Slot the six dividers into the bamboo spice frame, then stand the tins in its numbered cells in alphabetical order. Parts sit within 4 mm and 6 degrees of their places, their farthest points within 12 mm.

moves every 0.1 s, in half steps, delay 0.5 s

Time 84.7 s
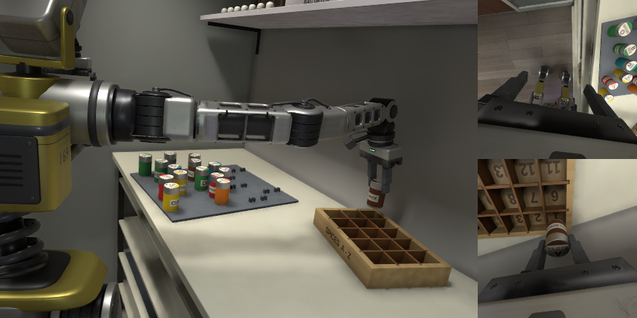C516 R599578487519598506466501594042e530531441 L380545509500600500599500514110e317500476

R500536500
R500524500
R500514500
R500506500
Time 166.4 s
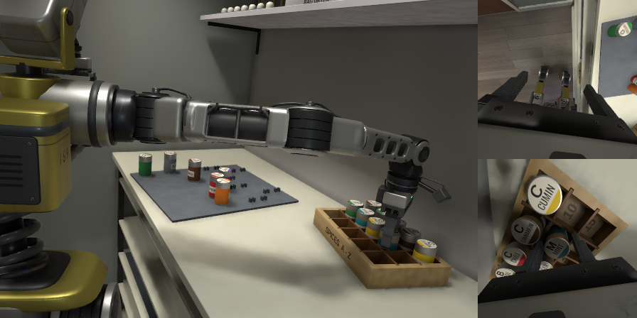C516 R592594444500600501444500417055e528529411 L380545509500600500599500514110e317501476

R490434506
R478418518498498499500e494472486
R449434544e492474480
R420462572499496502500e490480479
R404480584e492486485
R402488585502496501500e496492494
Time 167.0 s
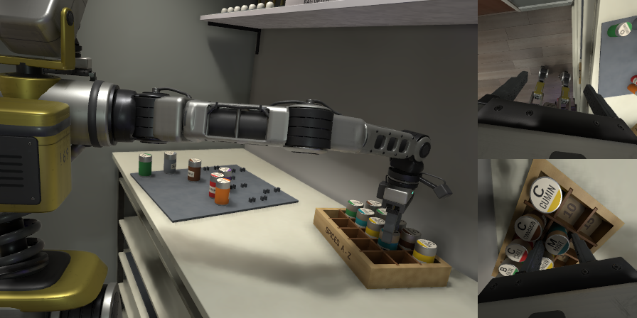C516 R592589444500600501443501418055e528525410 L380545509500600500599500514110e317501476

R400492584502494501500e502498505
R401496587
R401498587499496502500
R401500587499494502500
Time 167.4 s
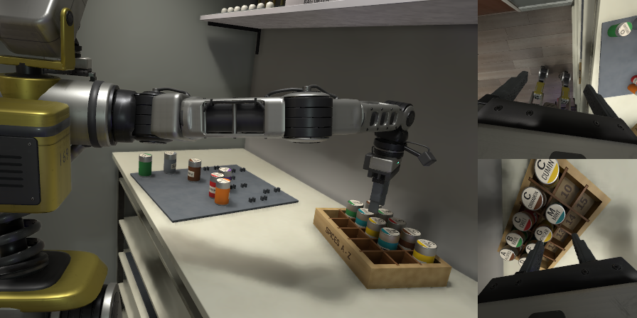C516 R579576456500600500445500416055e526521406 L380545509500600500599500514110e317501476

R402502585
R402502585502496501500e516522562
R402500585502494501500
R402500585
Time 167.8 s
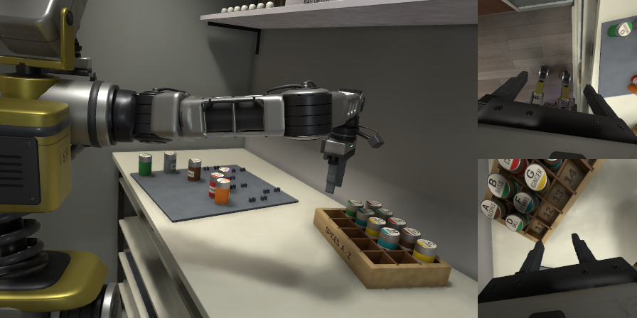C516 R557575474500600500448500415055e527520410 L380545509500600500599500514110e317501476

R403500583500496500500
R404500584500496500500
R403502586500496500500
R403502586500496500500
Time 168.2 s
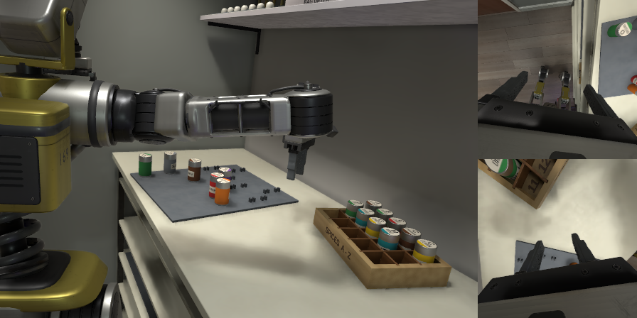C516 R538575491500600500451500413055e529522419 L380545509500600500599500514110e317501476

R402502585500494500500
R403504583
R403508583502496501500e446522603
R403514583502494501500e435518599
